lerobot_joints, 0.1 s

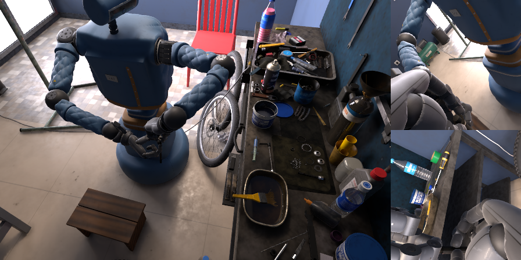R joints 84 -5 -92 72 -85 8 -91, 504 311 84, -42 90 4, 81 40 -44, 0, tips 17 36 107, 24 52 109, 6 45 63, -14 43 56. L joints 131 57 -118 89 142 -85 -89, 505 309 129, 0 0 -100, 40 91 1, 8, tips 16 -35 123, 25 -61 125, 6 -58 123, -13 -40 61. Torso joints 213. Camera 1057 563 876, -63 -13 -76, -20 98 0
{"right_j1.pos": 83.6, "right_j2.pos": -5.1, "right_j3.pos": -91.7, "right_j4.pos": 71.6, "right_j5.pos": -84.9, "right_j6.pos": 8.3, "right_j7.pos": -91.4, "right_grip.pos": 0, "right_thumb_x.pos": 16.9, "right_thumb_y.pos": 36.4, "right_thumb_z.pos": 107.4, "right_index_x.pos": 24.4, "right_index_y.pos": 52.3, "right_index_z.pos": 108.6, "right_middle_x.pos": 5.6, "right_middle_y.pos": 45.0, "right_middle_z.pos": 63.4, "right_ring_x.pos": -13.6, "right_ring_y.pos": 43.0, "right_ring_z.pos": 56.4, "left_j1.pos": 131.0, "left_j2.pos": 57.2, "left_j3.pos": -118.1, "left_j4.pos": 89.1, "left_j5.pos": 141.6, "left_j6.pos": -84.9, "left_j7.pos": -88.9, "left_grip.pos": 8, "left_thumb_x.pos": 15.8, "left_thumb_y.pos": -35.2, "left_thumb_z.pos": 122.6, "left_index_x.pos": 24.8, "left_index_y.pos": -61.4, "left_index_z.pos": 124.8, "left_middle_x.pos": 5.6, "left_middle_y.pos": -58.2, "left_middle_z.pos": 122.6, "left_ring_x.pos": -13.3, "left_ring_y.pos": -40.5, "left_ring_z.pos": 60.6, "t1.pos": 212.8}

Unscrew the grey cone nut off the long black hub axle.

{"right_j1.pos": 83.4, "right_j2.pos": -5.1, "right_j3.pos": -91.5, "right_j4.pos": 71.5, "right_j5.pos": -84.7, "right_j6.pos": 8.5, "right_j7.pos": -91.7, "right_grip.pos": 0, "right_thumb_x.pos": 23.4, "right_thumb_y.pos": 51.4, "right_thumb_z.pos": 101.4, "right_index_x.pos": 23.4, "right_index_y.pos": 33.3, "right_index_z.pos": 90.6, "right_middle_x.pos": 5.6, "right_middle_y.pos": 45.0, "right_middle_z.pos": 63.4, "right_ring_x.pos": -13.5, "right_ring_y.pos": 43.1, "right_ring_z.pos": 56.4, "left_j1.pos": 136.4, "left_j2.pos": 65.8, "left_j3.pos": -120.8, "left_j4.pos": 100.0, "left_j5.pos": 135.1, "left_j6.pos": -69.2, "left_j7.pos": -63.4, "left_grip.pos": 0, "left_thumb_x.pos": 18.5, "left_thumb_y.pos": -44.5, "left_thumb_z.pos": 119.9, "left_index_x.pos": 23.8, "left_index_y.pos": -54.2, "left_index_z.pos": 122.6, "left_middle_x.pos": 5.6, "left_middle_y.pos": -57.2, "left_middle_z.pos": 122.6, "left_ring_x.pos": -13.2, "left_ring_y.pos": -41.0, "left_ring_z.pos": 57.9, "t1.pos": 213.2}
